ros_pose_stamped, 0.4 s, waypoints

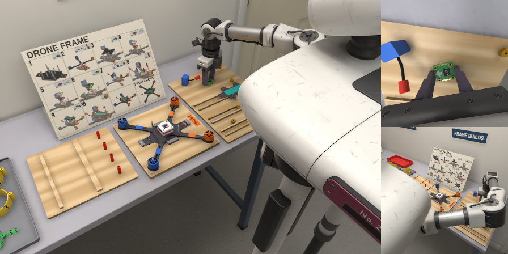R 790 -187 21, 0 0 -100, 36 -93 0, 41. Base. Camera -48 486 800, 58 -41 -70, -56 -83 2
pose: {position: {x: 0.7898, y: -0.1874, z: 0.0206}, orientation: {x: 0.983, y: 0.184, z: -0.002, w: 0.001}}
gripper: {position: 0.0410}
base: {forward: 0.0000, left: 0.0000, turn_left: 0.000}

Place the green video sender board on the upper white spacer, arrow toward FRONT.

pose: {position: {x: 0.7872, y: -0.1828, z: 0.0843}, orientation: {x: 0.978, y: 0.210, z: -0.001, w: 0.001}}
gripper: {position: 0.0333}
